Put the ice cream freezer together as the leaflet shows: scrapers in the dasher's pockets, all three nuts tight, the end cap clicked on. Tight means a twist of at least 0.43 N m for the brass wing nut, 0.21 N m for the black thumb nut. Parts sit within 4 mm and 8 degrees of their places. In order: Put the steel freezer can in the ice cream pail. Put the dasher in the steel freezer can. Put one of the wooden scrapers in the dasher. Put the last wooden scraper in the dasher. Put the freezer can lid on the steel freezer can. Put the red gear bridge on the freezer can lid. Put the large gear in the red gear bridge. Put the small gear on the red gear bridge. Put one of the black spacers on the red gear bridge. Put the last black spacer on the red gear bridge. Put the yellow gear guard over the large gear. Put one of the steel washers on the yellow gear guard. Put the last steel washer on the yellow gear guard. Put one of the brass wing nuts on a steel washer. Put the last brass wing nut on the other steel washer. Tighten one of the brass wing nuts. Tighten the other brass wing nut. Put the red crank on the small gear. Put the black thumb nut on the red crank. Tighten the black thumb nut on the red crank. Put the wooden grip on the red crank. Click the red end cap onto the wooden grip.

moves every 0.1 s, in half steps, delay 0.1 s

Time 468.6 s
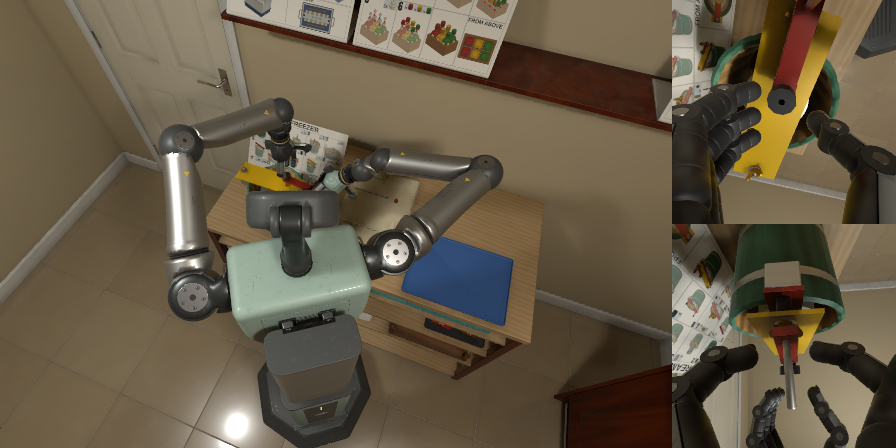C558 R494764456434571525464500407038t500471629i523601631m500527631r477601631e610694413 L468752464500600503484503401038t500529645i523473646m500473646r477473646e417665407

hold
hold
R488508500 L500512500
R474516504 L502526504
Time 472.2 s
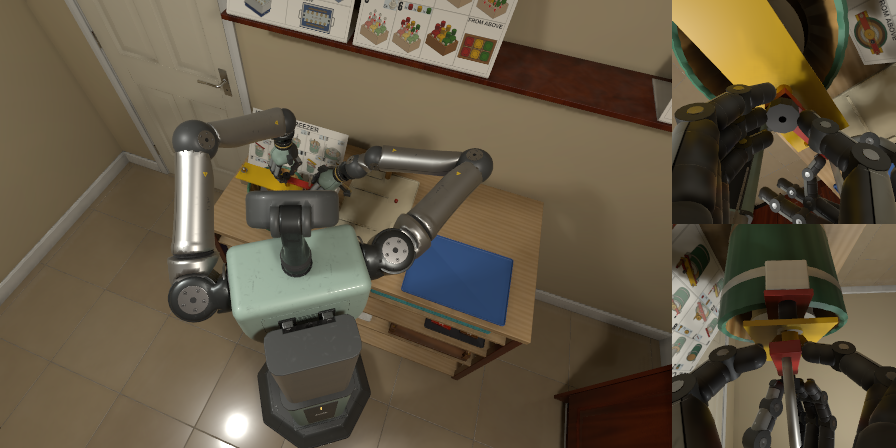C558 R489769459432571520472500404026t500477629i523602629m500521631r477602629e605695419 L469759464498600499596502527024t500520645i523484646m500479647r477484646e428658404

L498498496500610502500t500498499i500499500r500499500e506498498
L498498496500608500500i500499500m500504499r500499500e500500500
L498498496500610500500
L498498498502602500500t500498499m500503499
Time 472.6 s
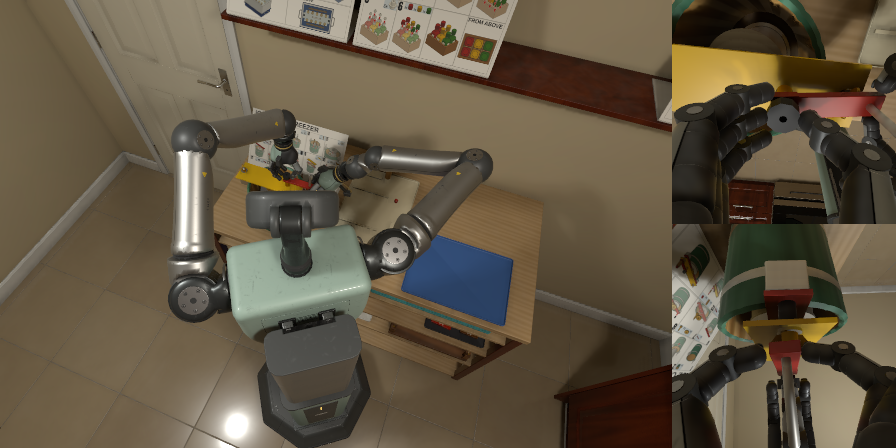C558 R489769459432571520472500404026t500477629i523602629m500521631r477602629e605695419 L469760464498600501585503447025t500521645i523483646m500479647r477483646e429657402

L498496498502564500500t500499500m500501500
L498498496500522500500t500500501m500499500
Lt500501500
Rm500501500 Li500499500m500499500r500499500
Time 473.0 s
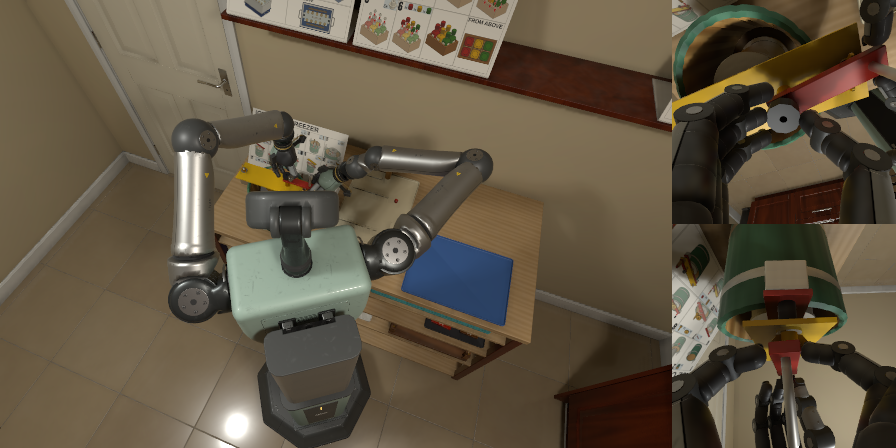C558 R489769459432571520472500404026t500477629i523602629m500521631r477602629e605695419 L469759464498600502566503425026t500522646i523483646m500478647r477483646e430655401

Lt500501500i500498500m500499500r500498500
Lt500503500i500496500m500496500r500496500
Lt500507500i500492500m500493500r500492500
Lt500507499i500492500m500495499r500492500
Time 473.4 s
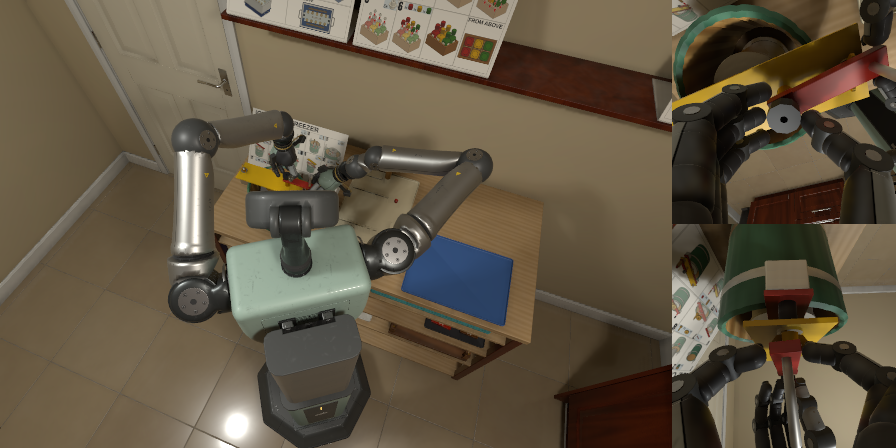C558 R489769459432571520472500404027t500477629i523602629m500521631r477602629e605695419 L468759464498600502566503425032t500525645i523479646m500475647r477479646e430655401

Lt500504499m500498499
hold
hold
L498498496500492500500
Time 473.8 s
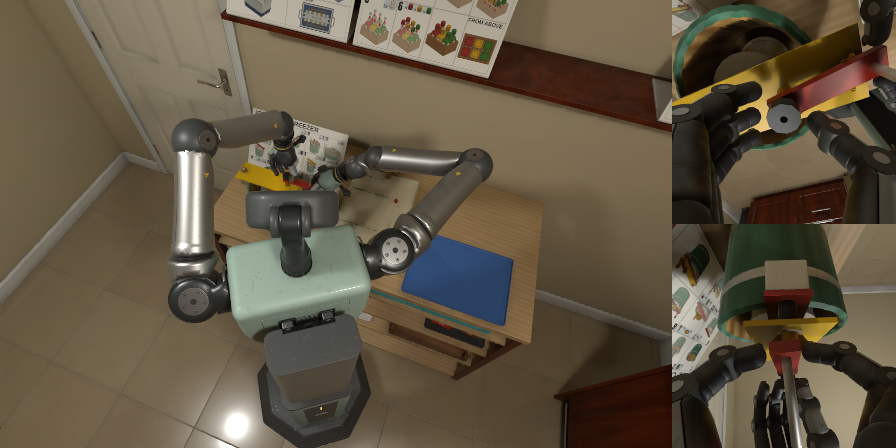C558 R489769459432571520472500404027t500477629i523602629m500521631r477602629e605695419 L468760464498600502566503425038t500529645i523473646m500473646r477473646e430655401

L498498498500452500500
L498498498500410498500
L498500496500390498500
L496498498500386500500
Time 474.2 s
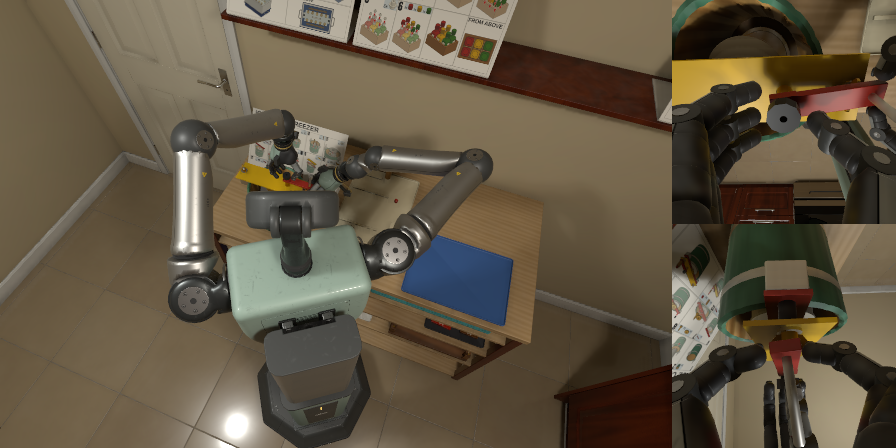C558 R489769459432571520472500404027t500477629i523602629m500522631r477602629e605695419 L469759464498600501596502473038t500529645i523473646m500473646r477473646e427659404

L496498496500386500500
L498498496500386500500
L500500496498386498500
L498500496500386498500
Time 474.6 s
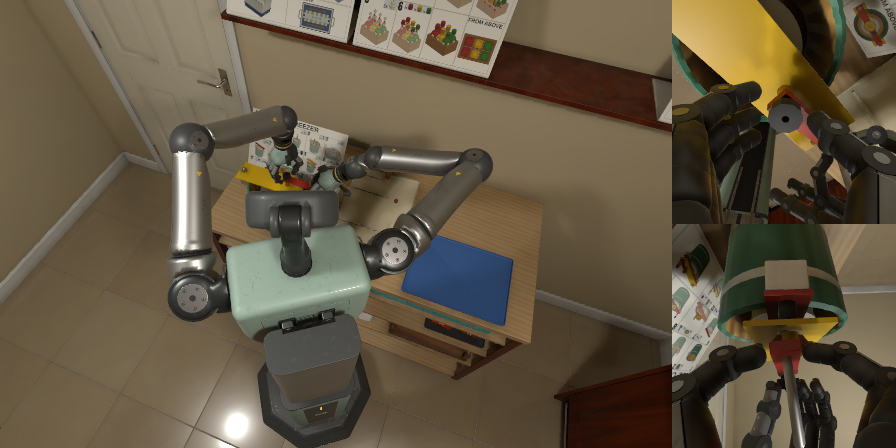C558 R489769459432571520472500404027t500477629i523602629m500522631r477602629e605695419 L469759464498600498583502556038t500529645i523473646m500473646r477473646e423665408

L498500496500386500500
L498498496498388500500e500518510
L498498496498386500500e502506502
L500498498500388500500e498510504
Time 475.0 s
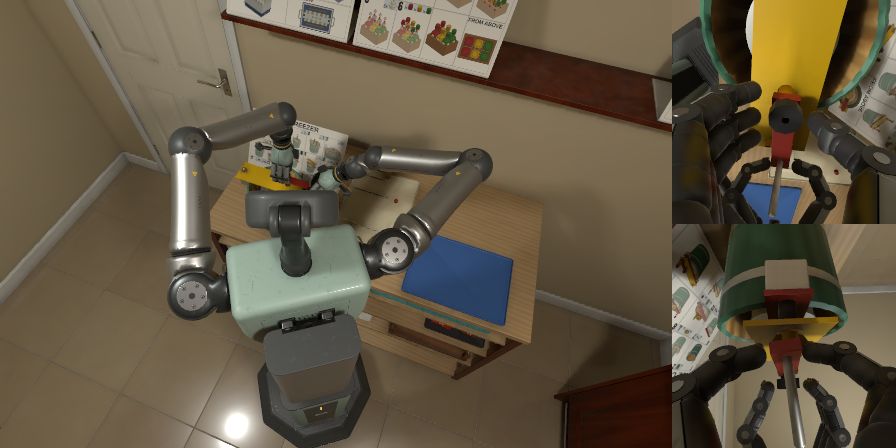C558 R489769459432571520472500404027t500477629i523602629m500522631r477602629e605695419 L468759464500600497510503599038t500529645i523473646m500473646r477473646e421669410

L500498496500390500500e496508502
L498498496500392500500e494506502
L498498498500392498500e494506502
L498500498500392498500e494506502
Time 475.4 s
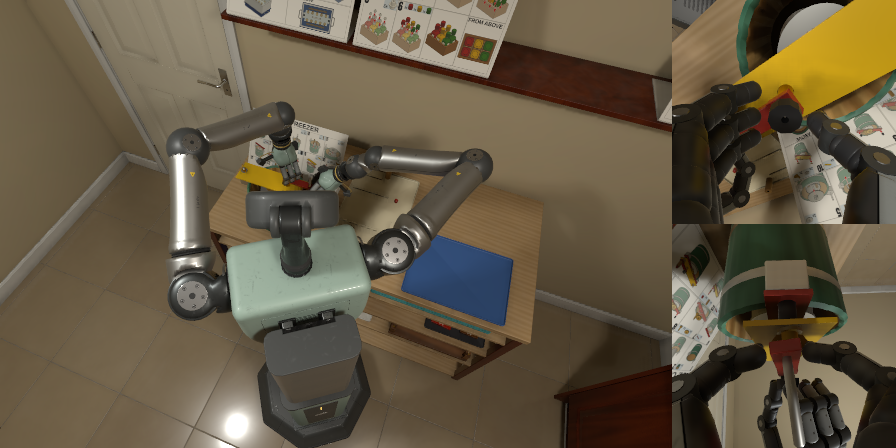C558 R489769459432571520472500404027t500477629i523602629m500522631r477602629e605695419 L469759464502600498432503573038t500529645i523473646m500473646r477473646e419670410

L498500496500394500500e496506502
L498498496500394500500e498504502
L498498496500392498500e496508504
L500498498500392498500e498504502
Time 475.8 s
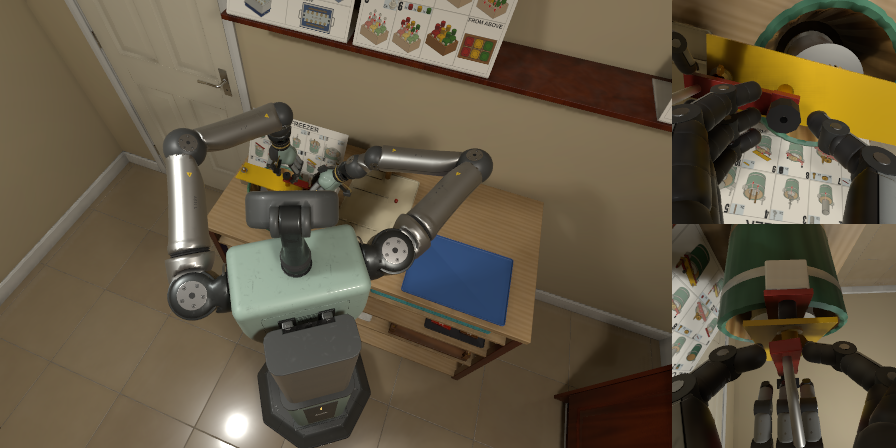C558 R489769459432571520472500404027t500477629i523602629m500522631r477602629e605695419 L469759464502600500400502501038t500529645i523473646m500473646r477473646e417671410

L498500498500390498500e502502502
L498498496500392500500e504500500
L498498496500388498500e506498500
L498498496500388498500e506498500
